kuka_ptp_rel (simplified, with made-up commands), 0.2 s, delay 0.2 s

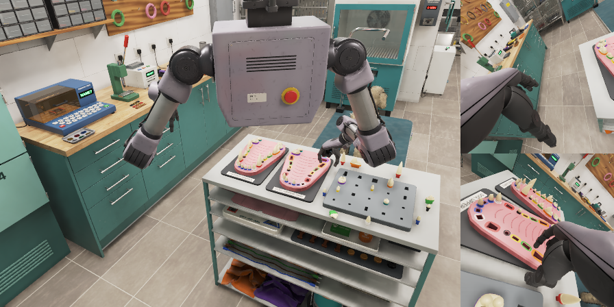R joints -9 25 95 55 -62 -56, 385 -337 85, 0 0 -100, 66 76 0, 35, tips 15 12 124, 24 81 126, 5 43 74, -11 40 66, -27 37 60. L joints -6 35 124 26 -76 19, 445 381 298, 0 0 -100, -100 0 0, 96, tips 15 12 123, 26 -105 124, 5 -106 125, -16 -106 122, -40 -102 103. Torso joints 702. Base. Camera -872 98 922, 85 2 -52, -1 -100 -5

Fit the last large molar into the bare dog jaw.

R: PTP_REL {A1 -3.06, A2 2.48, A3 -0.79, A4 3.84, A5 3.24, A6 -2.70}
R: GRIP(34.6)
